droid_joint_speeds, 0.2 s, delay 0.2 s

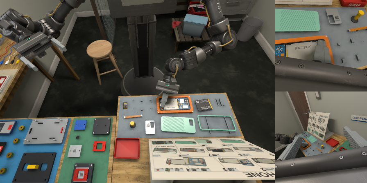R joints 7 51 29 119 -59 18 -112, 498 -366 345, 65 76 -7, 76 -65 2, 110. L joints 39 28 -70 106 -12 -60 -112, 574 65 31, 71 -30 -64, -39 -92 0, 0. Torso joints 754. Camera 874 -42 675, -52 -3 -85, 5 100 -6

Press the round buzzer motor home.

[0.00, 0.00, 0.00, 0.00, 0.00, 0.00, 0.00, 0.00, 0.02, -0.02, 0.03, -0.05, -0.06, 0.03, 0.03, 1.00, 0.000]
